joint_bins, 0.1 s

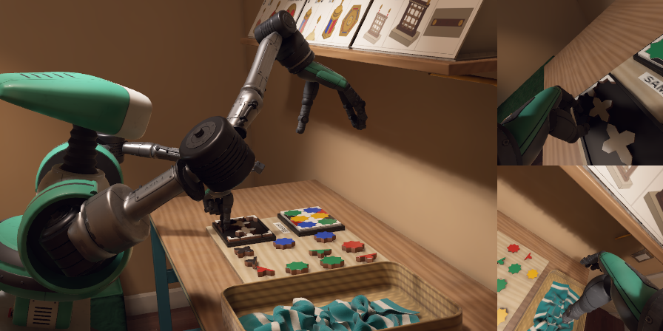R joints 134 24 -76 74 -99 99 -132, 585 -76 387, 0 0 -100, 100 0 0, 96, tips 15 -12 123, 21 106 124, 4 106 125, -13 107 122, -28 104 102. L joints -42 99 49 116 62 -103 125, 447 458 38, 0 0 -100, 5 -100 0, 13, tips 15 -28 124, 15 -67 126, 6 -44 64, -10 -42 57, -22 -41 52. Torso joints 153. Base. Camera 148 -1398 636, 19 95 -23, 98 -21 -6

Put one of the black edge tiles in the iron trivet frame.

128 128 128 128 128 128 128 255 128 128 128 128 128 128 128 128 128 128 128 128 128 128 128 130 130 129 130 131 125 129 36 128 128 128 128 130 128 128 128 130 128 128 130 128 128 128 128 128 128 128
